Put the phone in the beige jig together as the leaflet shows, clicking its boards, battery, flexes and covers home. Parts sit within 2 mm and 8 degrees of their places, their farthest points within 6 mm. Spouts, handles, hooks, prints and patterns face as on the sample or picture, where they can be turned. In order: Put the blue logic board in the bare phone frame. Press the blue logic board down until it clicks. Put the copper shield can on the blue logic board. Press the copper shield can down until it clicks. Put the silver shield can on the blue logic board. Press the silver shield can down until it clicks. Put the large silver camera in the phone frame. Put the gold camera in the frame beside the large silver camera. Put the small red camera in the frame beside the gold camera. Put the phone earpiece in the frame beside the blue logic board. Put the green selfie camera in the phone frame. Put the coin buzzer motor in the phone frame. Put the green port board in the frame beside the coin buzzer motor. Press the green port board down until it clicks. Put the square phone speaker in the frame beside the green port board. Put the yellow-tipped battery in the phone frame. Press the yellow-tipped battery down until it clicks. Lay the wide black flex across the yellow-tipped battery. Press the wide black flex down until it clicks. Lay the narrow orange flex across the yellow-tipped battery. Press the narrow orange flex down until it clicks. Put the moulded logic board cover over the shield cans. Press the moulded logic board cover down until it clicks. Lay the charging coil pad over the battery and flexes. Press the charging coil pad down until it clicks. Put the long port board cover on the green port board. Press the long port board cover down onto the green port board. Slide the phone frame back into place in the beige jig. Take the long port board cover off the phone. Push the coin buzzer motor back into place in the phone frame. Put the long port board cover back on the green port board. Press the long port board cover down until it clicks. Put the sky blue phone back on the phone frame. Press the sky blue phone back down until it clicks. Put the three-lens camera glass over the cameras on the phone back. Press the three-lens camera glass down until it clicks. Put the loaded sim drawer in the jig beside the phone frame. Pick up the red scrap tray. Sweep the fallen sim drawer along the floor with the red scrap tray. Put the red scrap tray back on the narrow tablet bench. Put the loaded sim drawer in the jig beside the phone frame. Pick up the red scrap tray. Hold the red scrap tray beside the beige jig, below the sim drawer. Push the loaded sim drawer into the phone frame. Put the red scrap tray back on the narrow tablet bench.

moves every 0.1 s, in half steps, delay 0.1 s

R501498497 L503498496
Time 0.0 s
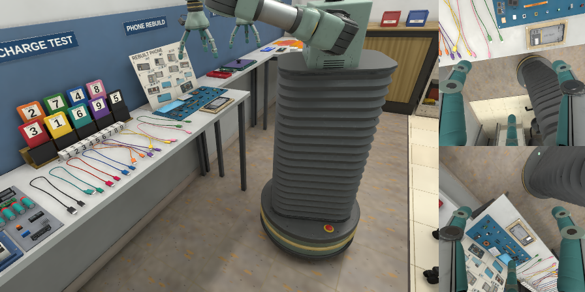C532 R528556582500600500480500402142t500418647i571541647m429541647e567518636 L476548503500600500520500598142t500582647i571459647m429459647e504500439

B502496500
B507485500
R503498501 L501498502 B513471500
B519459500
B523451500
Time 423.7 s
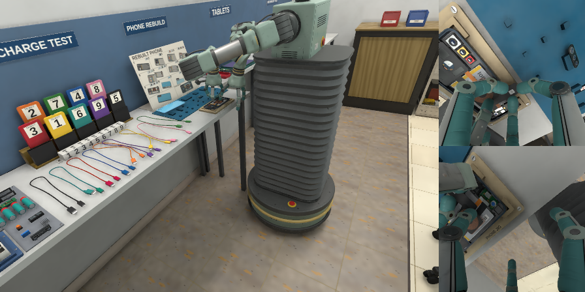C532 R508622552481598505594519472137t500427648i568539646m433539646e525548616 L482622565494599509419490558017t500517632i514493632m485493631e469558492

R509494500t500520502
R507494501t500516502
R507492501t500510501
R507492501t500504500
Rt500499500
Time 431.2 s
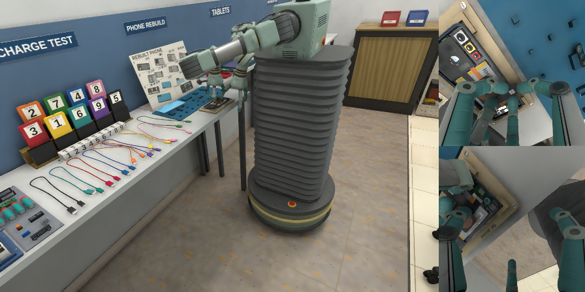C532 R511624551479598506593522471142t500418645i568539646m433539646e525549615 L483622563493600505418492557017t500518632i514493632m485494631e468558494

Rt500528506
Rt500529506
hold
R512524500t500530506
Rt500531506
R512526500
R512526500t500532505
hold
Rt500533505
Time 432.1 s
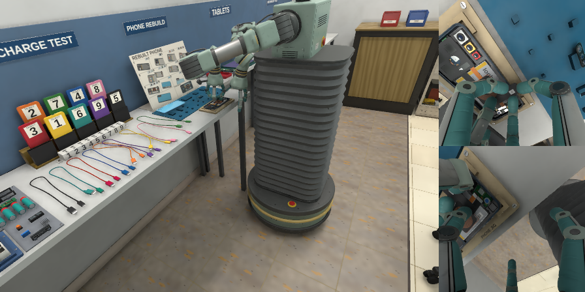C532 R510624551478597506593523471142t500419646i568539646m433539646e525549615 L483622563493600505418492557017t500518632i514493632m485494631e468558494

Rt500534505
R513526499
hold
hold
hold
R515528499
R515530499
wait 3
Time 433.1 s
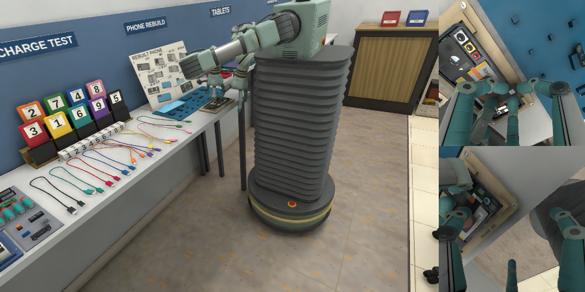C532 R510624551477597506593524471142t500419645i568539646m433539646e525549615 L484622563493600505418492557017t500518632i514493632m485494631e468558494

R513530499t500534506
hold
R516532500t500533506
hold
hold
hold
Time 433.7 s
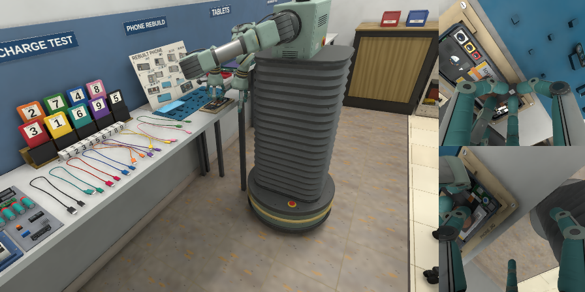C532 R511625551476597506592524471142t500417645i568539646m433539646e525549615 L484622563493600505418492557017t500518632i514493632m485494631e468558494

R513532499
hold
R514534501
R514534501
hold
hold
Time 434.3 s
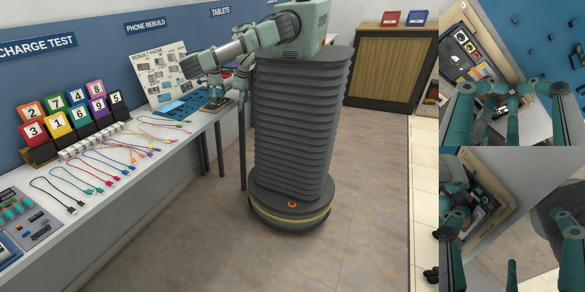C532 R511625551476597506592525471142t500416645i568539646m433539646e525550614 L484622563493600505418492557017t500518632i514493632m485494631e468558494

R513534502t500536506
R514536501
hold
R513536502
R513536502t500538507
hold
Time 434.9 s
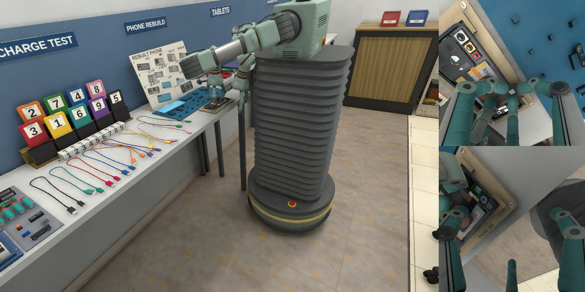C532 R511626551475597506592526471142t500415644i568539646m433539646e525550614 L484622563493600505418492557017t500518632i514493632m485494631e468558494

hold
R513536502
hold
R513538502
hold
R513538502
R513538502t500539507
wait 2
